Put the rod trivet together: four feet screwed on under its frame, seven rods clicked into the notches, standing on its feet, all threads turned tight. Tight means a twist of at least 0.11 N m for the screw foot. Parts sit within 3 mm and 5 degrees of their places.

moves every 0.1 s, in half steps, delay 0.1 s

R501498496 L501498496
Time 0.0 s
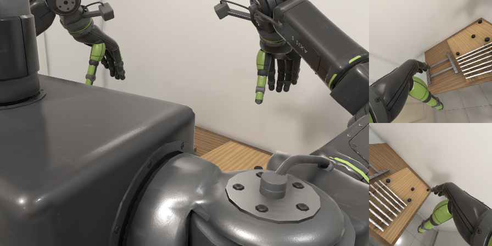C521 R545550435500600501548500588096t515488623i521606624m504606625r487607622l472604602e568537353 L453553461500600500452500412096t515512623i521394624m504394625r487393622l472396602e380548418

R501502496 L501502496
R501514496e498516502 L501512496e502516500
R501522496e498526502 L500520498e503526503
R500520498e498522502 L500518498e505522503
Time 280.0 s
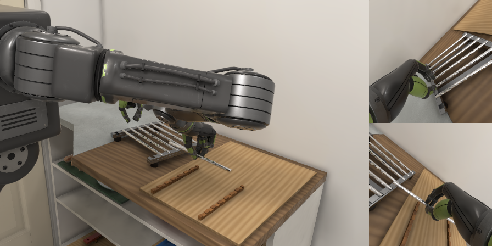C521 R509610479510599511568485572004t515538623i523557625m506557625r490542556l478542551e524542392 L457608540508599506419510443014t515467624i524439625m506439626r490460566l479461560e357548535

R404498559497506503500e468522614 L451488594502506500500
R405496562498506502500e460518612 L454488592500506500500
R405496562498506502500e450518608 L455488588500506498500
R405498560497508503500e441520602 L461490576500506498500
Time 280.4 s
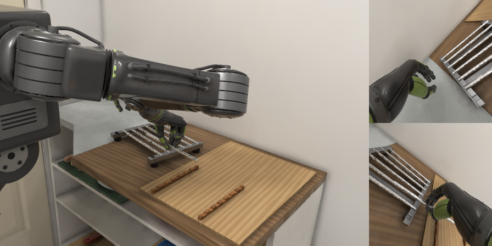C521 R489610493508599508572488568004t515538623i523557625m506557625r490542556l478542551e518547416 L446605562509599506416511447014t515467624i524439625m506439626r490460566l479461560e347542535

R407496560497508503500e435518594 L471490557
R410498558497506503500e428518587 L486492528502502500500
R415500553499506504500e426516576 L494494507
R441518535500504502500
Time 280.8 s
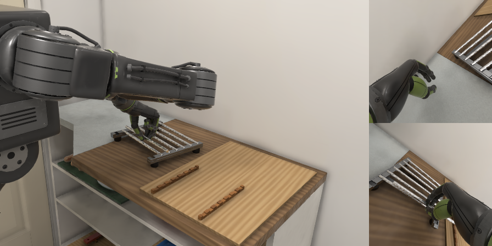C521 R469610506506600505576492565004t515538623i523557625m506557625r490542556l478542551e504551437 L440604575510599506415512449014t515467624i524439625m506439626r490460566l479461560e344539535

R472530516
R491524504
R500506498
hold
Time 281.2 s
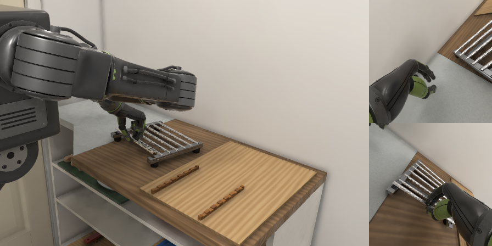C521 R460615512505600504577493563004t515538623i523557625m506557625r490542556l478542551e496555444 L440604575509599507415512449014t515467624i524439625m506439626r490460566l479461560e344539535

R501498496
Rt500517493r500501500
hold
L501498496
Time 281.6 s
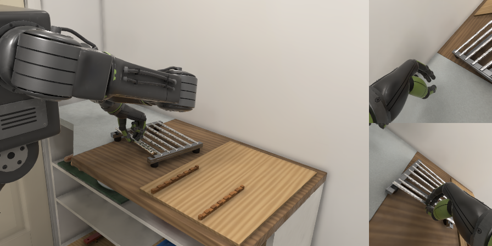C521 R460616512505600505577493563004t515538623i523557625m506557625r490542556l478542551e496555444 L440604575509599507415512449014t515467624i524439625m506439626r490460566l479461560e344539535

R503498497 L501498494
hold
L501496496
R499496496 L501496496
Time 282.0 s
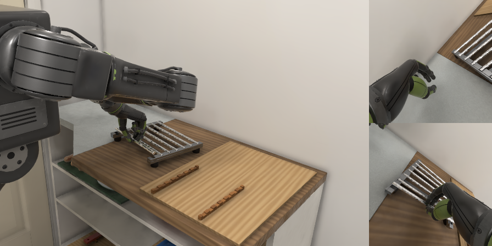C521 R461616512505600505577493563004t515538623i523557625m506557625r490543556l478542551e496555444 L440604575509599507415512449014t515467624i524439625m506439626r490460566l479461560e344539535

hold
R500500498
R500508498
R498512498500498500500
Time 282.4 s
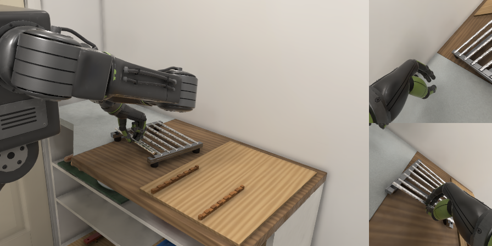C521 R460616512505600505577493563004t515538623i523557625m506557625r490543556l478542551e496555444 L440604575509599507415512449014t515467624i524439625m506439626r490460566l479461560e344539535

R498512500
R500508498
R501504494
R503502495
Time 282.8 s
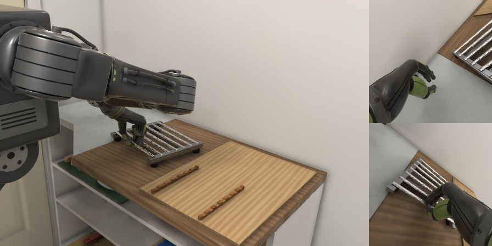C521 R460619512505600504576493564004t515538623i523557625m506557625r490543556l478542551e495557443 L440604575509599507415512449014t515467624i524439625m506439626r490460566l479461560e344539535

R500500498
hold
hold
hold
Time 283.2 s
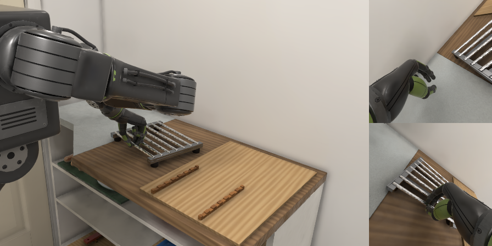C521 R460620512506600505577493564004t515538623i523557625m506557625r490543556l478542551e496557443 L440604575509599507415512449014t515467624i524439625m506439626r490460566l479461560e344539535

Rt500509497i500495498m500495498
Rt500501500i500499500m500499500
Rt500498500i500502500m500502500
R500494498m500502500
R500474498
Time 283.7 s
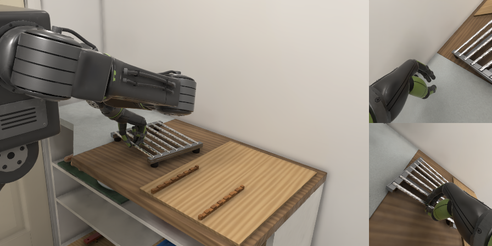C521 R460619512506600505577493564008t515536624i523559625m506558625r490543556l478542551e495557443 L440604575509599507415512449014t515467624i524439625m506439626r490460566l479461560e344539535

R505454495i500501500e512472503 L502498492
R526450483500494500500t500499500m500501500r500499502l500499501 L508498471
R549456470498488502500t500498501i500501500m500502500r500500504l501498505 L516502444500498498500
R575468457498482502500t500497501i500501500r500499505l500499503 L524504417503494497500
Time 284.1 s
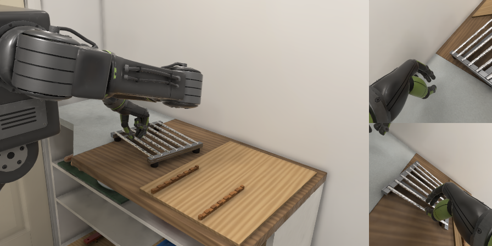C521 R464611510505600505575493566010t515535623i523560625m506560625r490542557l478542552e499552442 L441604571510599507415512449014t515467624i524439625m506439626r490460566l479461560e344540535

R592478450498478502500r500499503l501498505e578464412 L530506398503494497500
R600484446498476502500m501501500r500497504l500499504e572462403 L534506391503494497500
R597482447498476502500e563464395 L534506391503494497500
R597482447497476503500r500499503l500500502e552468390 L532506390503492497500
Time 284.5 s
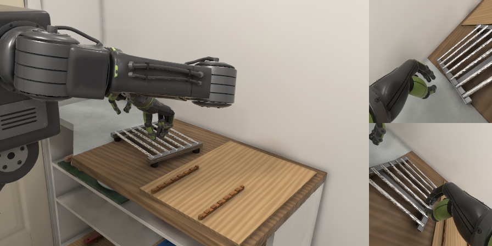C521 R484607499504600503563495578013t515533624i523561625m506561625r490540563l478539558e515545424 L448606549512599509418515446014t515467624i524439625m506439626r490460566l479461560e345544534

R597482447497478503500r500500502e539470392 L531506392503492497500
R597482447498478502500l501500501e528470396 L531508392501494496500
R597482447498476502500r500501501e519470400 L531508394503494497500
R597484447498476502500e512470406 L530508396503494497500
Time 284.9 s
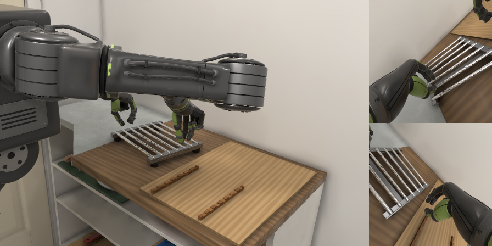C521 R505603488502600502548498588014t515533624i523561625m507562625r490540565l479539559e524538400 L455608526515598511421519441014t515467624i524439625m506439626r490460566l479461560e354552534

R593484448498478502500e505472419 L527512403503494497500
R579484457498482502500 L518526434
R560488468498486500500 L507542467
R530492484500492500500 L500544490
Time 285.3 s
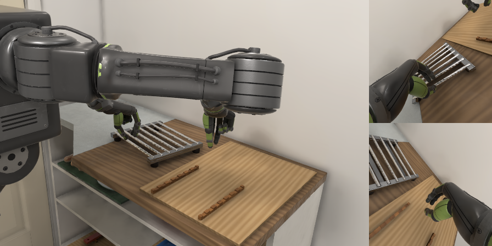C521 R522601479500600500536500593014t515533624i523561625m507562625r490540566l479539559e525532383 L460611510517598514424522439014t515467624i524439625m506439626r490460566l479461560e367562530

R507494495500496500500 L498536498
L498532502
L494534499e499510494
L493534496e499506496
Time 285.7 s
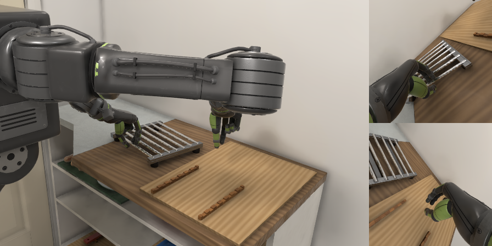C521 R526600477500600500532500595014t515533624i523561625m507562625r490540566l479539559e525531380 L461618509518597515424524440012t515467624i524439625m506441622r490460566l479461560e368567528

Lm501497504
Lm501497505
Lm501496506
Lm501495507
Lm501494507
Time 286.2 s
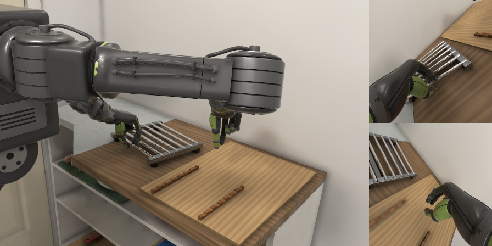C521 R526600477500600500532500595014t515533624i523561625m507562625r490540566l479539559e525531380 L461618509519597516424525440012t515467624i524439625m506442622r490460566l479461560e368566528

R498498502 Lm501493508
R497498503 Li499499500m501492508
Lm501491508
Lm501490508
L491534496493500505500i501500500m501489508
Li501501500m501488508
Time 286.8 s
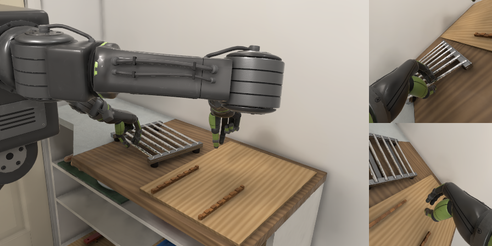C521 R526600477500600500532500595014t515533624i523561625m507562625r490540566l479539559e525531380 L461618509519597517424525440012t515467624i523439625m506442623r490460566l479461560e368566528

L491526496
L491510496m502487508
L492496498
L496486499m501489505
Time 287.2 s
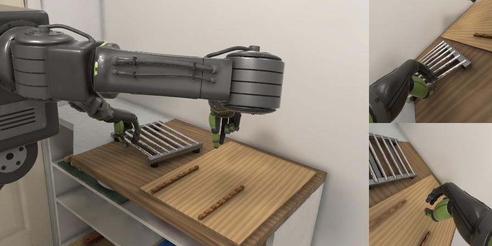C521 R526600477500600500532500595014t515533624i523561625m507562625r490540566l479539559e525531380 L460617508517597515424523439013t515467624i524439625m507440627r490460566l479461560e368566528

L498482500
L498480500m499505496
L501486504495500505500m499509494
L511494515488500516500
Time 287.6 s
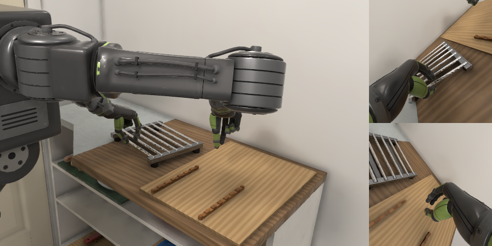C521 R526600477500600500532500595014t515533624i523561625m507562625r490540566l479539559e525531380 L460614508516598513424521439016t515467624i524439625m507434629r490460566l479461560e368565529

L515506517486500517500e525480507
L510522510e514494503
L500528502
L497520497
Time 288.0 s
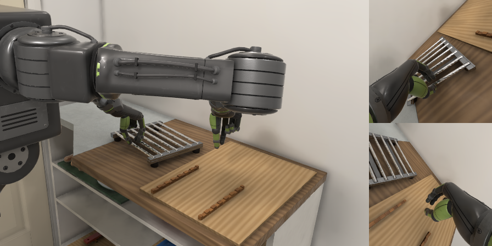C521 R526600477500600500532500595014t515533624i523561625m507562625r490540566l479539559e525531380 L463617511507600506422509438014t515468624i524439625m506439625r490460566l479461560e372562530

L497510497
hold
hold
hold
hold
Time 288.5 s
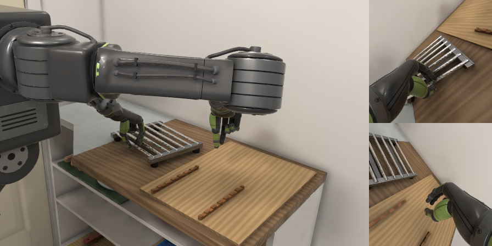C521 R526600477500600500532500595014t515533624i523561625m507562625r490540566l479539559e525531380 L463619511507600506422510438014t515468624i524439625m506439625r490460566l479461560e371563530

hold
L495498503
hold
hold
hold
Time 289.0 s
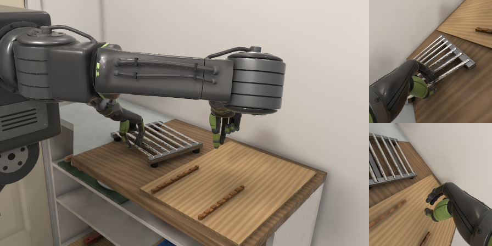C521 R526600477500600500532500595014t515533624i523561625m507562625r490540566l479539559e525531380 L462619511507600506422510438014t515468624i524439625m506439625r490460566l479461560e371563530

Lt501499500i500501500m500501500
Lt501492498i499504499m500504499r500500498l500500499
Lt501498500i499501500m500501500r499500500l500499500
Lt501491497i499505498m500505498r500500498l500499498
Lt501485494i499509497m499508496r500500497l501500497
Lt502482493i499510497m499509496l501500497
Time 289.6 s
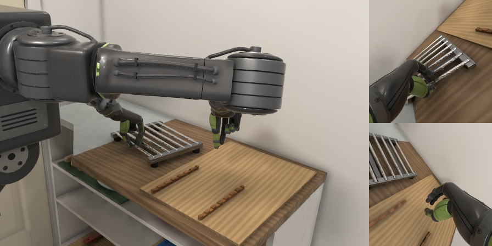C521 R526600477500600500532500595014t515533624i523561625m507562625r490540566l479539559e525531380 L462619511507600506422510438007t516464623i523441625m506441625r490460565l478460559e371563530

Lr500500497l501499498
Li498510497r500500497l500500498
L498496500m500508497l500500498
L498492500t501485495r500500497l500500498
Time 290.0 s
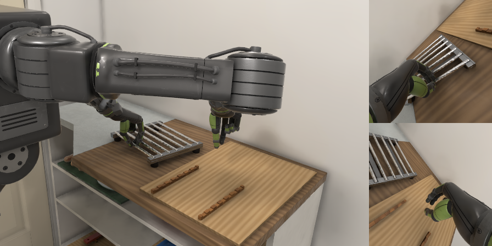C521 R526600477500600500532500595014t515533624i523561625m507562625r490540566l479539559e525531380 L462619511507600506422510438004t516462623i524443625m506443624r490460561l479460555e371563530

L498488500t501487495i498508497m500507497l500499498
L498486500t501489496i499507497m499505497r500499498l500499498
Lt501493497i499505498m499503498r500499498l500499498
Lt500502501i500499500m500499501
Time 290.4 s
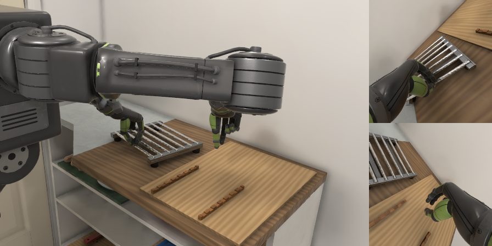C521 R526600477500600500532500595014t515533624i523561625m507562625r490540566l479539559e525531380 L463618511507600506422510438000t515460622i523445624m506445624r490460558l479460553e371563530

Lt499508504i501495502m501495503r500501507l500501505
hold
L498494500t500512502i501490501m500491501l500501504
L496474499t500513500i500488500m500488500r499499503l500500502
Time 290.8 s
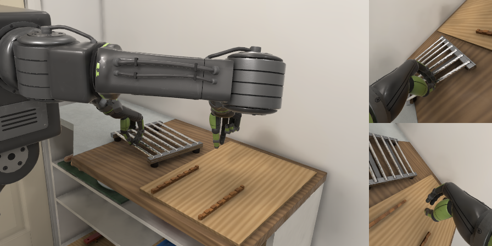C521 R526600477500600500532500595014t515533624i523561625m507562625r490540566l479539559e525531380 L463617511507600506422510438005t515463624i524443625m507443625r491460563l478460556e371563530

L495454505r500500502l500500502
L481450531500504502500t500506500
L467458558498506502500r500500501e446452521
L457468579498508502500l501501501
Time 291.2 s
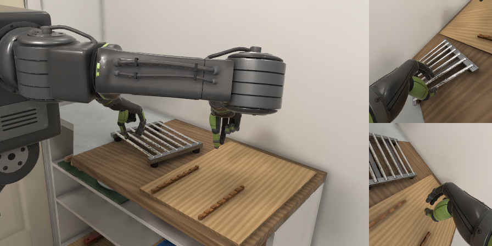C521 R526600477500600500532500595014t515533624i523561625m507562625r490540566l479539559e525531380 L461610514507600506422509439029t515475624i524431625m507431625r490460566l478460558e369559532

L451478586497508503500
L451482588497508503500
L453482586498508502500
L453482586500510502500
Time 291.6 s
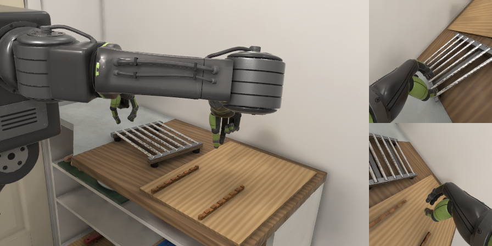C521 R526600477500600500532500595014t515533624i523561625m507562625r490540566l479539559e525531380 L451605532505600504418506443030t515476625i524431625m507431625r490460566l479461559e353549535

L451482586500510502500e449462497
L451482586497508503500
L453482588497508503500
L453482584500508502500
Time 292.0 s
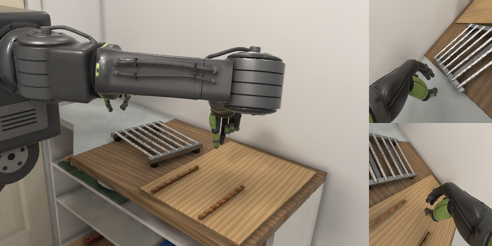C521 R526600477500600500532500595014t515533624i523561625m507562625r490540566l479539559e525532380 L441601551503600502414503449030t515476625i524431625m507431625r490460566l479461559e342542534

L454482582500508502500
L463486568500508502500
L473488549500506502500
L484492525
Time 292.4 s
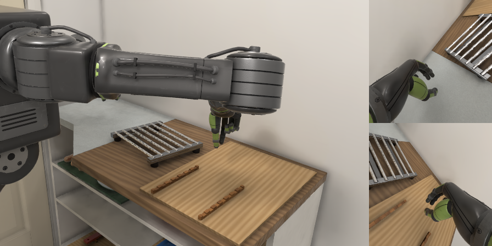C521 R526600477500600500532500595014t515533624i523561625m507562625r490540566l479539559e525532380 L432598569501600501411501454030t515476625i524431625m507431625r490460566l479461559e338539533

hold
L498498500
hold
hold
